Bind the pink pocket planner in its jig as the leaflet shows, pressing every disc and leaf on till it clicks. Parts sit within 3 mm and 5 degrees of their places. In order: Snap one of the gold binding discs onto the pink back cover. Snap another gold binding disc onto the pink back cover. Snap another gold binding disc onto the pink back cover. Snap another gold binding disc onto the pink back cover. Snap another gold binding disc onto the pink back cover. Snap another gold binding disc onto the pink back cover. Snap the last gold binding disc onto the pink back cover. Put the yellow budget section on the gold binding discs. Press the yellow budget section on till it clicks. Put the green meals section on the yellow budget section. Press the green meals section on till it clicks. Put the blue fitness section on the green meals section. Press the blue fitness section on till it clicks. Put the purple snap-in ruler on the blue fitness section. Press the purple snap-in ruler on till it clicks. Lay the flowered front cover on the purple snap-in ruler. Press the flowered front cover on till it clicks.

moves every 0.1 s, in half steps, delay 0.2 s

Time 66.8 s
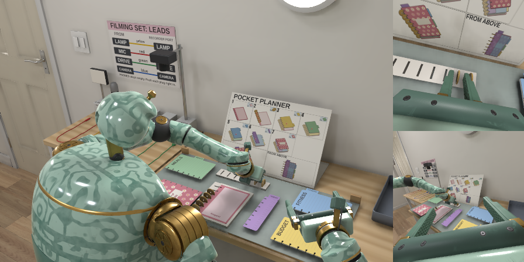C528 R560660455495507600599488506110e516709381 L540722568537574556584499447022e455658557

hold
hold
hold
hold
hold
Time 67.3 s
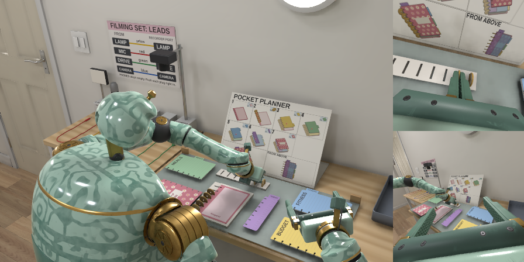C528 R560660455495507600599488506110e516709381 L540722568537574556584499447002e455658556

L500468500
L497440500500502500500
L489444499500512500500
L477470499500524500500
L473488497501532499500
L470498497501536499500
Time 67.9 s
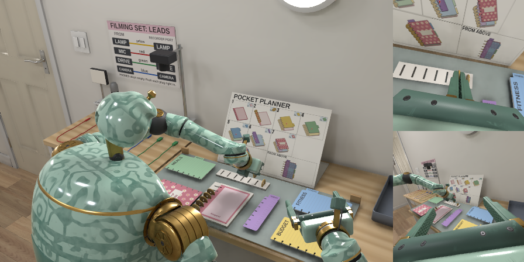C528 R560660455495506600599488506110e516709381 L539713567540574554581499441002e453652559

L469502495501536499500
L468504494501536499500
L468504494500536497500
L468504494500538497500
L468504494500538497500e443498535
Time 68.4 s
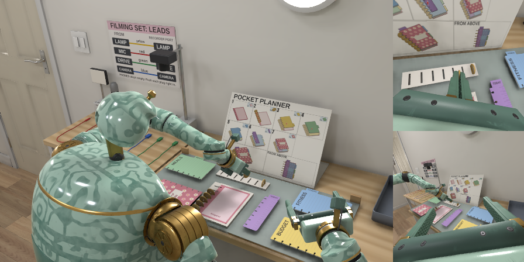C528 R560660455495507600599488506110e516709381 L530713566558572537554500416002e436650574

L468506494501536499500e446500529
L466506492501536499500e446504527
L466504492500538497500
L466504492499538499500
L464504492499536499500
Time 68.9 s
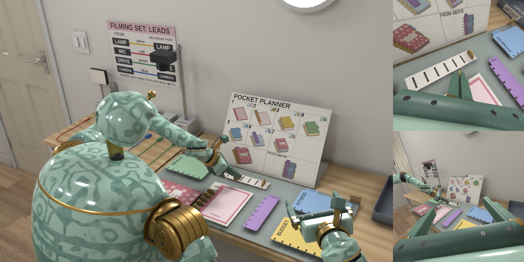C528 R560660455495507600599488506110e516709381 L522714564568571518525501403002e424651581

L464504492500536497500
L464504492500538497500e463480509
L464506492499538499500e474466504
L464506492499536499500e482462500
L466504492499534499500e486470499
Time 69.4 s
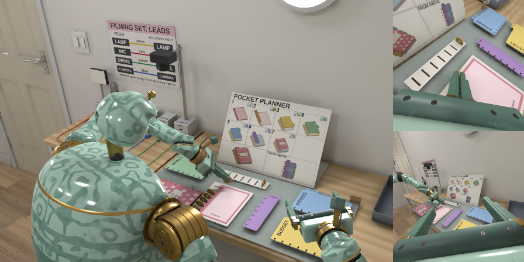C528 R560660455495507600599488506110e516709381 L512716562572569493490501401002e411649586

L469502495499528499500e479492503
L472502495499528499500
L466504492499534499500
L465502491497534497500
L475500493499526496500
